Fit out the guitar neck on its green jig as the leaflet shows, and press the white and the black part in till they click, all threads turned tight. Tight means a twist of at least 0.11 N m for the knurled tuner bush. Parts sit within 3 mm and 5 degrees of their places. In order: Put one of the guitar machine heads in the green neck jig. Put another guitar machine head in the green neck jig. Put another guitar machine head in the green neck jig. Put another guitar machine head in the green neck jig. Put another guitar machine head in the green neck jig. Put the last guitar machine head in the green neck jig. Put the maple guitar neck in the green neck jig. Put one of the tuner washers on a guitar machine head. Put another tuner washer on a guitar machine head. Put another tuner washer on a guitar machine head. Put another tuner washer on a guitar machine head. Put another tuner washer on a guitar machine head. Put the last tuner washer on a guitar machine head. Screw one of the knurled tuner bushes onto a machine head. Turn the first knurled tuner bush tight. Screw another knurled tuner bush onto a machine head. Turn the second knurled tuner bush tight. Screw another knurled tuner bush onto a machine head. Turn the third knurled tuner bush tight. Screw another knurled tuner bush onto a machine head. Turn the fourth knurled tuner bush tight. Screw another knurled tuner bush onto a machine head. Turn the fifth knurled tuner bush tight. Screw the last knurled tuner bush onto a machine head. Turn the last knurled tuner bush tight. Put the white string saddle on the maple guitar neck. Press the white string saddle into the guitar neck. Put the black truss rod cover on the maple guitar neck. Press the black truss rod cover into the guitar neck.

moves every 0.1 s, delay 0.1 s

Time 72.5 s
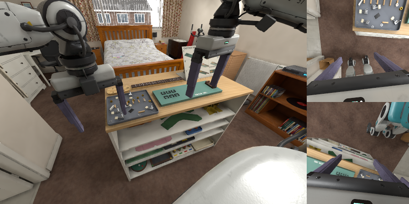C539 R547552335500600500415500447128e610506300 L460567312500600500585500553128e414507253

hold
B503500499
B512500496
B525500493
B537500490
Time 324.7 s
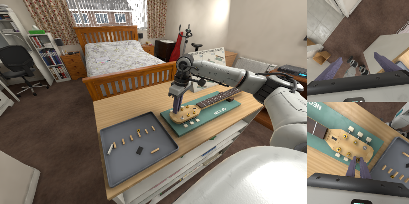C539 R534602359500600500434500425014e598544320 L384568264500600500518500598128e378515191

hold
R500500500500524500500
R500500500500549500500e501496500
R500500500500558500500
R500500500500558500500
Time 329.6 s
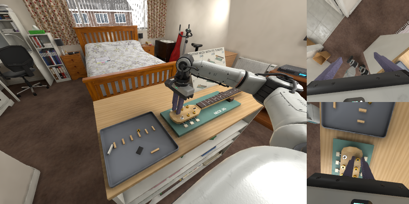C539 R534602358500600500434500575025e598544320 L384568264500600500518500598128e378515191

R500500500500442500500
R500499500500442500500
R500500500500442500500
R500500500500442500500
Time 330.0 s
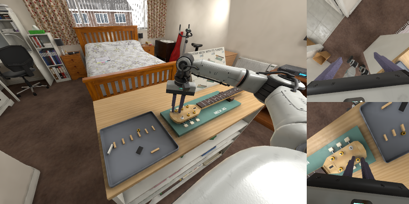C539 R534601358500600500400500498025e598543320 L384567264500600500518500598128e378515191

R500500500500442500500
R500500500501445500475
R500500500501461500500
R500500500500479500500
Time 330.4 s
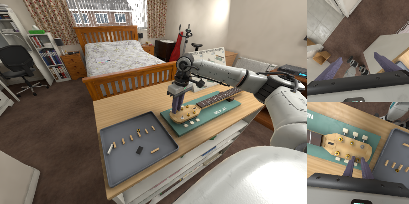C539 R534601358499600500429500430024e598543320 L384567264500600500518500598128e378515191

hold
R500500500500498500500
hold
hold
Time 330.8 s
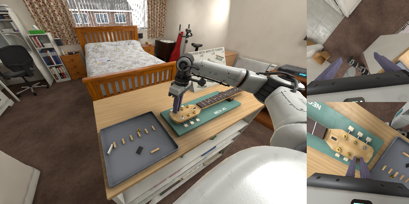C539 R534601358499600500434500425014e598543320 L384567264500600500518500598128e378515191

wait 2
R500500500500525500500
R500500500500549500500e500498500
R500500500499557500500
R500500500499558500500
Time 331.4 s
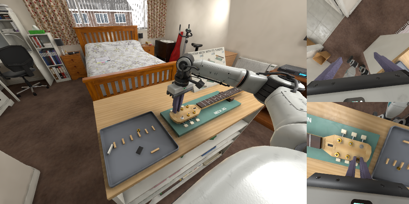C539 R534602358500600501407500462014e598544320 L384568264500600500518500598128e378515191

R500500500500558500500
R500500500500558500500
R500500500500559500500
R500501500500559500500
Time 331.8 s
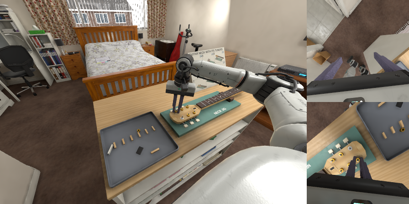C539 R534602358500600500412500547014e598544320 L384568264500600500518500598128e378515191

R500501500500558501500e501496500
R500500500500558501500
R500500500500558500500
R500501500500558500500
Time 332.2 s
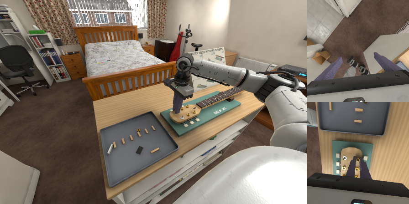C539 R534601358500600500480500598014e598543321 L384567264500600500518500598128e378515191

R500501500500558501500
R500501500500558501500
R500501500500559500500
R500501500500559500500
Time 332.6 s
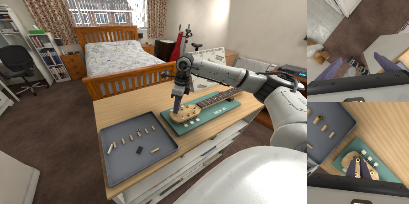C539 R534601359500600500562500578014e598544321 L384567264500600500518500598128e378515191

R500501500500558500500
R500501500500558500500
R500501500500558500500
R500501500500558500500e502497499
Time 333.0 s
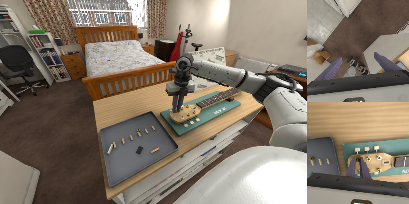C539 R534601359500600500600500502014e598544321 L384567264500600500518500598128e378515191

R500501500500558500500
R500501500500558500500
R500501500500559500500
R500501500500559500500
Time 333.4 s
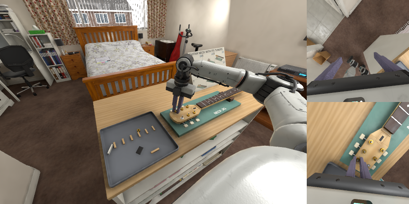C539 R534602359500600500565500424014e598544320 L384567264500600500518500598128e378515191

R500501500500558500500
R500501500500555500510
R500501500500539500500
hold
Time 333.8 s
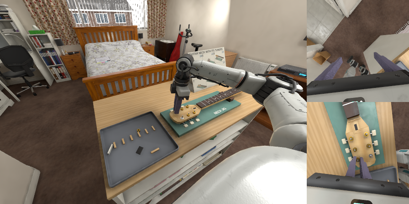C539 R534602359500600500489500401015e598545320 L384567264500600500518500598128e378515191

R500500501500483500500
R500499501500456500500
R500499500500443500500
R500500500500441500500e501495500
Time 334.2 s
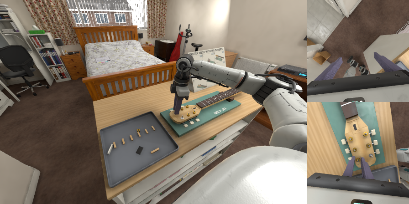C539 R534602359500600500524500403024e598545320 L384567264500600500518500598128e378515191

R500500500500441500500
R500500500500441500500
R500500499500441500500
R500500500500441500500
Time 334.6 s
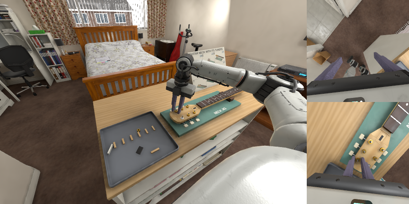C539 R534602359500600500590500457024e598544320 L384567264500600500518500598128e378515191

R500500500501441500500
R500500500500441500500
R500500500500441500500
R500500500500441500500
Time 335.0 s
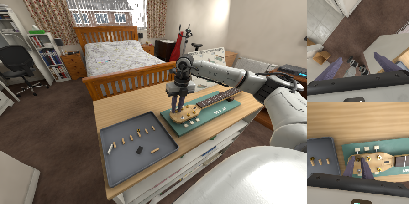C539 R534602359500600500590500543024e598544320 L384567264500600500518500598128e378515191

R500500500500441500500
R500500500500441500500
R500500500500441500500e502496499
R500500500500441500500
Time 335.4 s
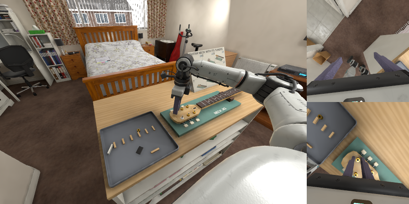C539 R534602358500600500523500597024e598544320 L384567264500600500518500598128e378515191

R500500501500441500500
R500501500500441500500
R500500500500441500500
R500499500500441500500
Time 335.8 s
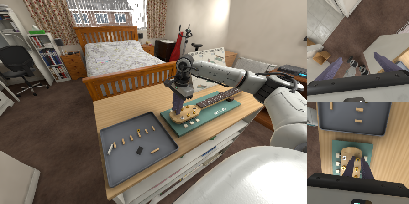C539 R534602358500600500439500579024e598544320 L384568264500600500518500598128e378515191

R500500500500441500500
R500500500500444500476
R500500500500461500500
R500500500500479499500
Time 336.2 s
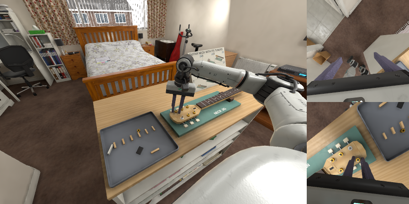C539 R534602359499600500400499508024e598544320 L384568264500600500518500598128e378515191

hold
R500500500500498500500
hold
hold
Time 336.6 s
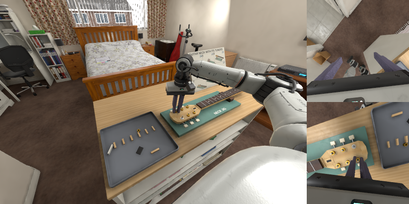C539 R534602359500600500400500496015e598544320 L384568264500600500518500598128e378515191

hold
hold
R500500500500520500500
R500500500500541500500e501496500
R500500500500548500500
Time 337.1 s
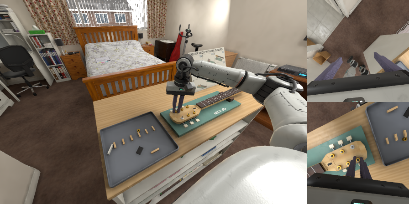C539 R534602359500600500403500526015e598543320 L384568264500600500518500598128e378515191

R500500500500548500500
R500500500500548500500
R500500500500548500500
R500500500500549500500
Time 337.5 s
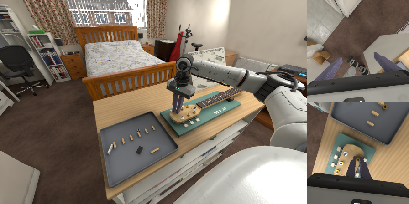C539 R534602359500600500445500583015e598543320 L384567264500600500518500598128e378515191

R500500500500549500500
R500500500500548500500
R500500500500548500500
R500500500500549500500
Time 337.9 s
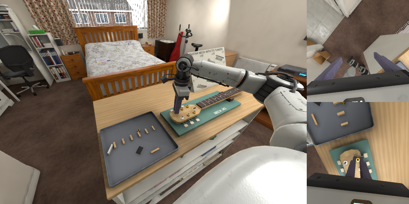C539 R534602358500600500514500599015e598544320 L384567264500600500518500598128e378515191

R500500500500549501500
R500500500500549501500
R500500500500547500500e499497501
R500500500500496500500
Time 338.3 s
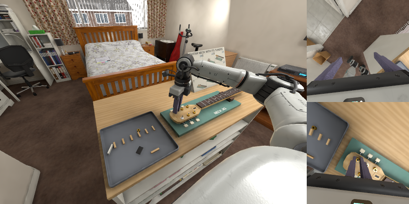C539 R534602358500600500576500565015e598544320 L384567264500600500518500598128e378515191

hold
hold
hold
hold
R500500500500517500500
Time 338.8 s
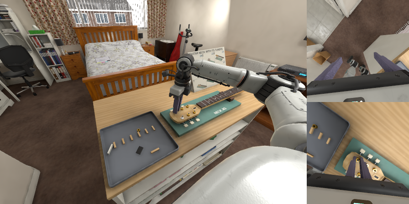C539 R534601358499600500561500579015e598543320 L384567264500600500518500598128e378515191

R500500500500535499500
R500500500499543499500
R500500500500543500500
R500500500500543500500
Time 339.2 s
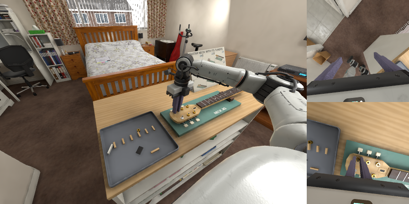C539 R534601358500600500591500541015e598544321 L384567264500600500518500598128e378515191

R500500500500540500500
R500500500500525500500
hold
R500500500500502500500
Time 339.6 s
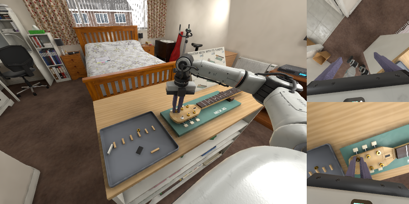C539 R534601358500600500600500497015e598544320 L384567264500600500518500598128e378515191

hold
R500500500500501500511
hold
hold
hold
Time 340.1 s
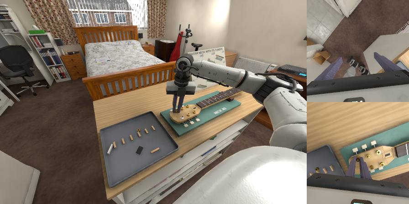C539 R534601358500600500600500496026e598544320 L384567264500600500518500598128e378515191

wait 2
R500499500
R500492500
R500485500500499500500
R496483498500492500500
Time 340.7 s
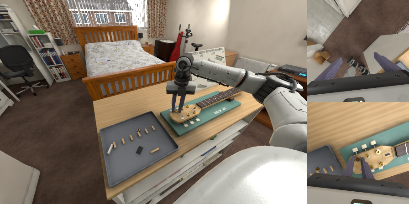C539 R534599358500600500600500496026e597543321 L384567264500600500518500598128e378515191

R490485496500483500500
R482491493500469500500
R475497489500457500500
R471500487500450500500
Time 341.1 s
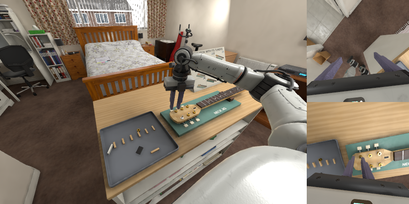C539 R528594356500600500595500531026e592543324 L384567264500600500518500598128e378515191

R470500487500448500500
R470500487500447500500
R470500487500447500500
R470500487500447500500
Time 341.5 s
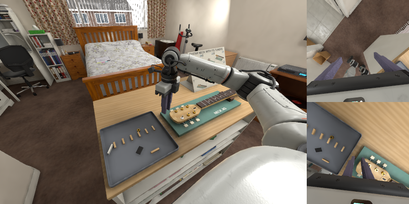C539 R515594350500600500545500589026e583545328 L384567264500600500518500598128e378515191

R470500487500447500500
R470500487499447500500
R470501487499447500500
R470502487500447501500e477496505
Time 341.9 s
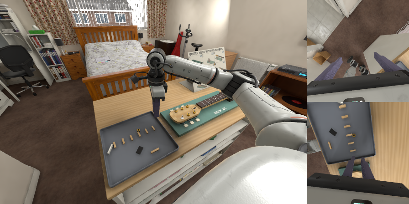C539 R502594345501600500467500594026e571545332 L384567264500600500518500598128e378515191

R470505487500447501500e477488505
R470515487500448500500e476494504
R472525488500451500500
R479527492500463501500
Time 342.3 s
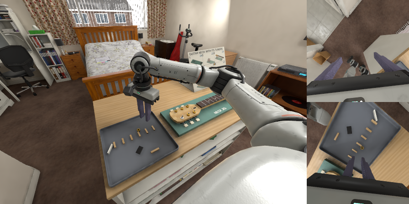C539 R488598339501600500410501543026e561544333 L384567264500600500518500598128e378515191

R487524494500476501500
R494514497500488500500
R499505499
R500501500
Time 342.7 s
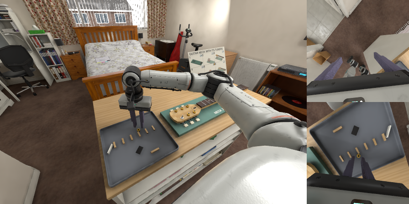C539 R483607337501600500401501513026e558547333 L384567264500600500518500598128e378515191

hold
hold
R500503501
R499506501
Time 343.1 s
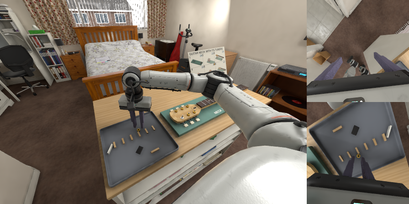C539 R483607337500600500401500513026e558547333 L384567264500600500518500598128e378515191

R499511500499500501500
R499514499
R500511499500500500500
R500505498500500500474
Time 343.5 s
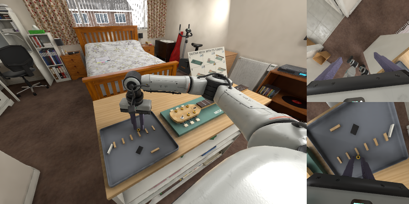C539 R483612337500600499401500513026e558549333 L384567264500600500518500598128e378515191

R500502498
hold
R500501500
hold
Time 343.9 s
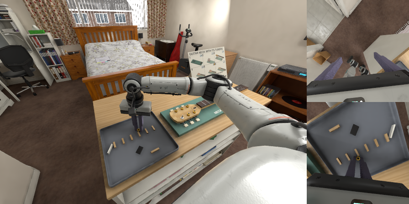C539 R483613337500600499401500513015e558549333 L384567264500600500518500598128e378515191

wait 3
R500493500
R501483501
R508470503501497500500
R518462504500493500500
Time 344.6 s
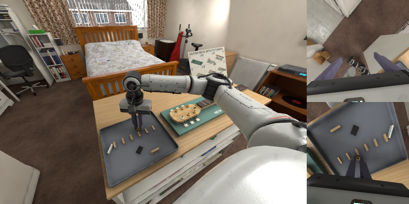C539 R484608337500600500401500513015e559546333 L384567264500600500518500598128e378515191

R533464509500487500500
R546474513500482499500
R552486514499479499500
R554496514499478499500
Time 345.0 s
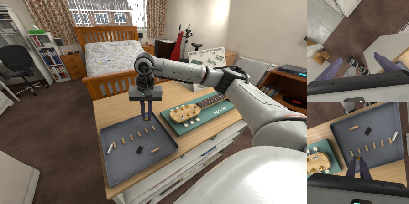C539 R500594341499600500400499491015e576541331 L384567264500600500518500598128e378515191

R554500515500478500500
R554501515500478500500
R554501515500479499500
R553500514500479499500
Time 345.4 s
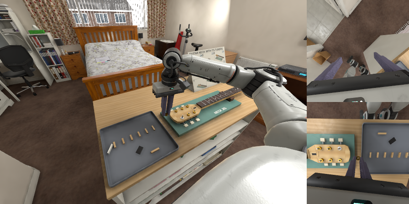C539 R523594347499600500409499459015e596541322 L384567264500600500518500598128e378515191

R548500513500480499500
R541500511501483499500
R526500507501489499500
R511500504500495500500
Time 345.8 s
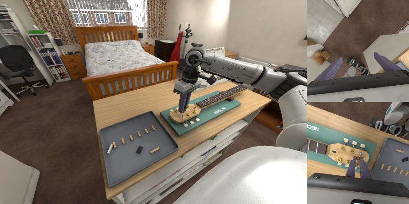C539 R543594352500600500423500436015e607539314 L384567264500600500518500598128e378515191

hold
hold
R500500500
hold
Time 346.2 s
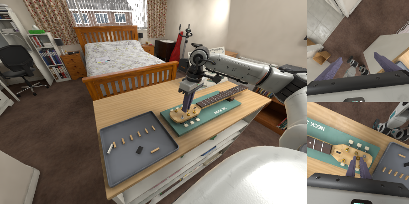C539 R544594353500600500425499434015e607539313 L384567264500600500518500598128e378515191

hold
R498500498500498500500
R495500495500495500500
R490501491500490500500
R487503488500486500500e496497504
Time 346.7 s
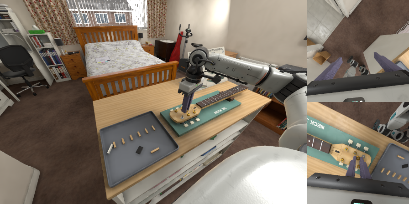C539 R542594351500600500430500428015e606540314 L384567264500600500518500598128e378515191

R489505489500487500500
R493505493500492500500
R497508497500496500500
R499510499500499500500
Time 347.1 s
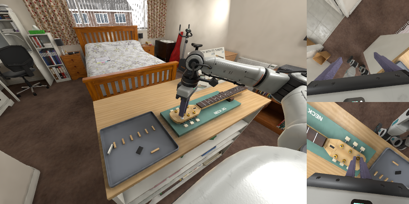C539 R539597348500600500441500419015e606540315 L384567264500600500518500598128e378515191

R500510500
R500509500
R500507500
hold
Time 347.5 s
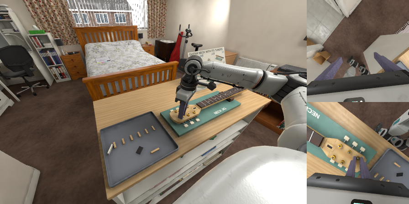C539 R539601348500600500440500420015e606540315 L384567264500600500518500598128e378515191

hold
R501503501500524500500
R502503502500549500500
R503502502500558500500
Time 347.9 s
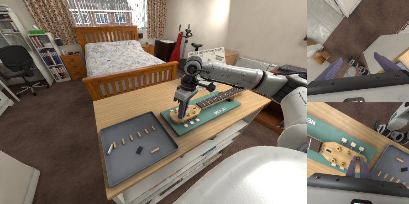C539 R539601348500600500416500445015e606541315 L384567264500600500518500598128e378515191

R503502501500559500500
R504502500500559500500
R504502500500559500500
R503502499500559500500
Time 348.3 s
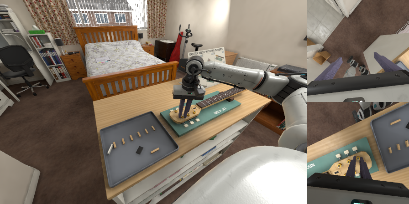C539 R540601348500600500404500529015e607541314 L384567264500600500518500598128e378515191

R503502498500559500500
R503502498500559500500
R502502497500559500500e502496499
R501502497500559499500
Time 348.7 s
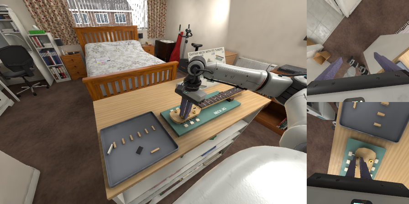C539 R541601347500600500461500592015e608540313 L384567264500600500518500598128e378515191

R501502497500559500500
R500502497500559500500
R499502497500559500500
R499502497499559500500
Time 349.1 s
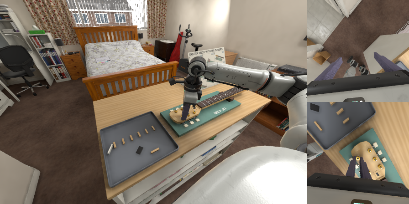C539 R541601346500600500546500589015e608540312 L384567264500600500518500598128e378515191

R498502497499559500500
R498502498500559500500
R497502499500558500500
R497502499499559500500
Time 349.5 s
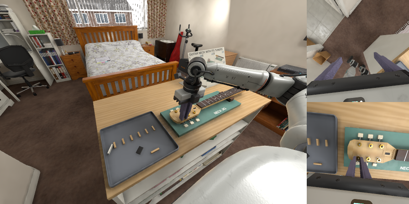C539 R540601345500600501598500521015e608541313 L384567264500600500518500598128e378515191

R497502500499559500500e498498503
R497502501500559500500
R497502501500559500500
R498502502499559500500
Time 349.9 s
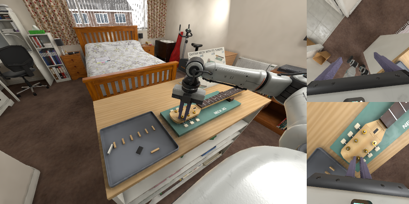C539 R539601345500600501579500438015e607540314 L384567264500600500518500598128e378515191

R498502503499559500500
R499502503500559500500
R500502503500556500510
R500501502500539500500
